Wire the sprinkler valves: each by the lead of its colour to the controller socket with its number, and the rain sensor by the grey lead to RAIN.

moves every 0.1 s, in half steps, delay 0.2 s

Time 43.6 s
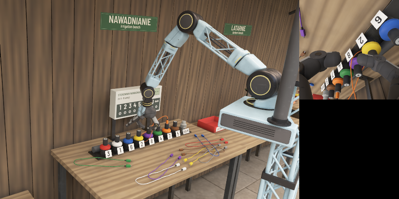C515 R506674669510597521412499547026t500474658i530625657m500524660r470624657e547505636

R452556382513566484500e420584421
R449558387515562485500e426590422
R441558398516556486500
R433556412516552486500
R434564437516544488500
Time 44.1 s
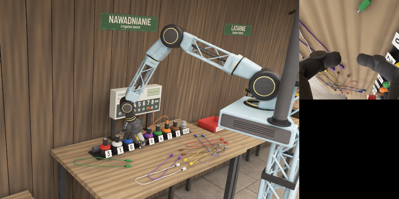C515 R494688639535592516454502589026t500474658i530625657m500524660r470624657e527527616

R444572461515536490500
R466572482511524492500
R486564492506516497500
R499540502503508499500
R501516503502502501500
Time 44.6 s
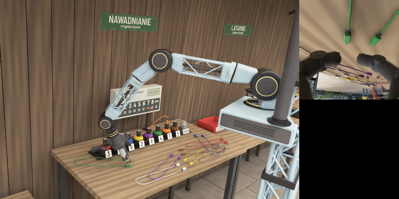C515 R482704627549586513485493599026t500474658i530625657m500524660r470624657e519555605

R499500502
hold
hold
R499516502
R499530502499502502500
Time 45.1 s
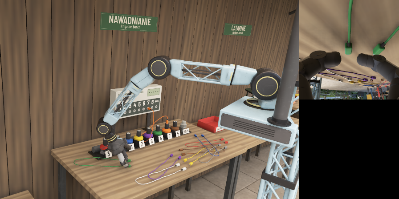C515 R482708627549586513487492599026t500474658i530625657m500524660r470624657e518557605

R500530500
R499516502
R500506500
R502504501
hold
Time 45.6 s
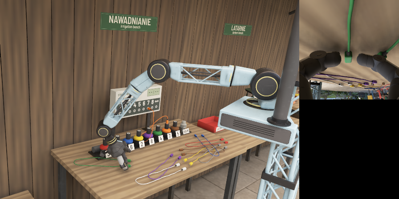C515 R482713627549586513488493599026t500474658i530625657m500524660r470624657e518562606

hold
hold
Rt500503500m500497500
Rt500505500m500495500
R500498500
Rt500504500m500495500
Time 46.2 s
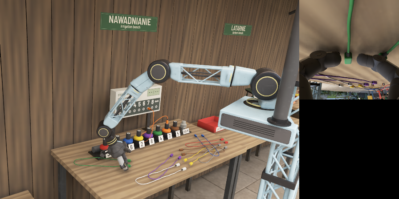C515 R482713627548587513488493599023t500475658i530625657m500522660r470624657e519562606

Rt500503500m500495500
Rt500503500m500495500
Rt500504500m500495500
Rt500501500m500500501
Rt500505496i500498502m500490494r500499501
